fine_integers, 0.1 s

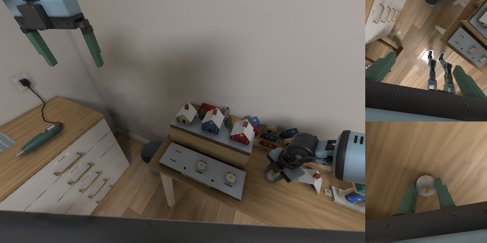R 401 -354 827, 1 1 -100, -93 -37 -1, 35. L 471 287 1261, 0 0 -100, 0 -100 0, 110. Base. Camera 129 4 1415, 69 3 -72, 5 -100 0
40133,-35408,82662,-25942,17528,-86,3463,47134,28651,126061,31404,11,67,11000,0,0,0

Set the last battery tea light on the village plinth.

39940,-34921,86371,-25946,17538,-71,3155,47087,28646,126065,31403,10,76,11000,16,2,6
